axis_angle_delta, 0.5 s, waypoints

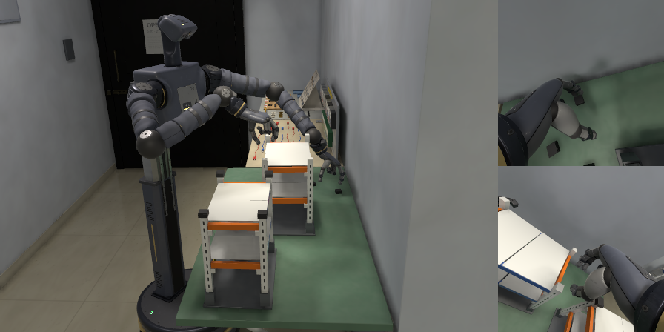R 542 -98 398, 19 11 -98, 87 44 22, 40, tips 15 19 125, 24 74 125, 6 74 125, -10 40 66, -21 39 60. L 623 362 73, 2 -33 -94, -76 -62 20, 83, tips 15 3 124, 24 -92 125, 6 -97 125, -10 -40 66, -21 -39 59. Base. Camera 1325 -1472 903, -49 79 -36, 86 52 -4

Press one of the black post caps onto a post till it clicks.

right position: 0.0 0.0 0.0; gripper: 4.0; thumb: 0.0 0.0 0.0; index: 0.0 0.0 0.0; ring: 0.0 0.0 -0.1; little: 0.0 0.0 0.0
left position: 2.6 3.4 -0.5; rotation: 0.96 0.01 -0.29 18.2; gripper: 4.4; thumb: 0.0 -2.2 0.0; index: 0.0 1.8 0.0; middle: 0.0 2.1 0.0; ring: 0.0 0.0 0.0; little: 0.0 0.1 0.0
base: 0.0 0.0 0.0
